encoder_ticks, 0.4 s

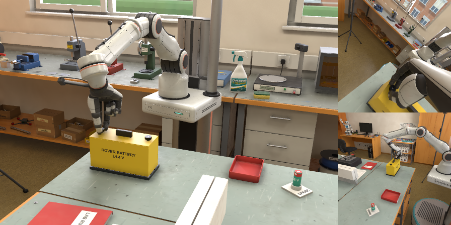R joints -9 50 58 -61 135 112, 645 32 156, 1 2 -100, -90 -44 -2, 15, tips 22 48 176, 34 84 178, 8 85 177, -14 59 81, -31 59 74. Torso joints 525. Base. Camera 1651 927 686, -81 -48 -33, -52 85 2
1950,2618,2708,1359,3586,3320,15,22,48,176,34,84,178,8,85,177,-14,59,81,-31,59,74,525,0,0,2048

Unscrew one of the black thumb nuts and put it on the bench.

1868,2450,2996,1338,3179,3176,0,23,62,172,33,77,176,8,80,175,-15,61,79,-30,59,73,525,0,0,2048
